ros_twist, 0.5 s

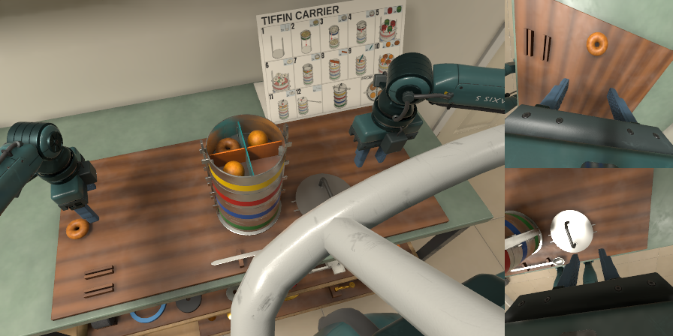R 415 -254 195, 1 0 -100, -11 -99 0, 36. L 567 319 122, 0 -1 -100, 100 -2 0, 72. Base. Camera 129 99 748, 52 -18 -83, -35 -94 -2

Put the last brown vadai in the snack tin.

right_twist: {linear: {x: 0.000, y: 0.000, z: 0.000}, angular: {x: 0.00, y: 0.00, z: 0.00}}
right_gripper: {position: 0.036}
left_twist: {linear: {x: 0.008, y: 0.113, z: -0.109}, angular: {x: 0.00, y: 0.00, z: -0.22}}
left_gripper: {position: 0.072}
cmd_vel: {linear: {x: 0.000, y: 0.000}, angular: {z: 0.000}}
